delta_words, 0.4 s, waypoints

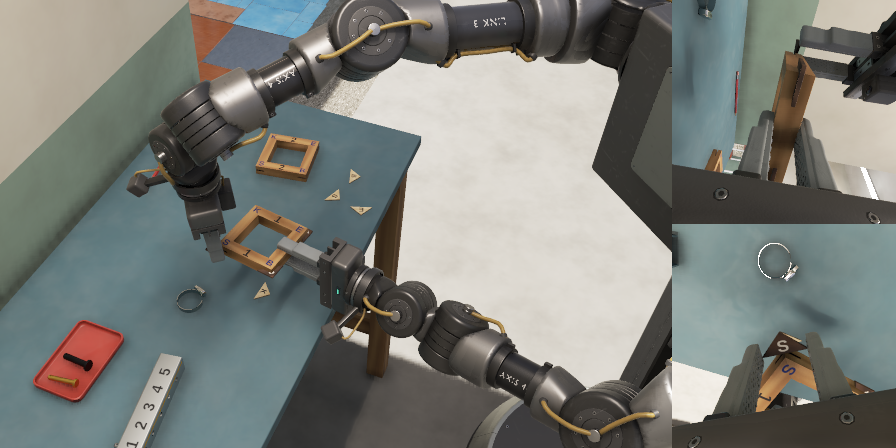R -179 877 790, 8 100 2, -24 0 97, 38. L -68 890 784, -85 1 53, -1 -100 0, 19. Camera 1014, 1 73 69, 100 -1 0

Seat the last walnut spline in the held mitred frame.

R right 3 down 6 away 1 tipleft 1 close 10 L left 1 up 1 tipaway 0 close 19
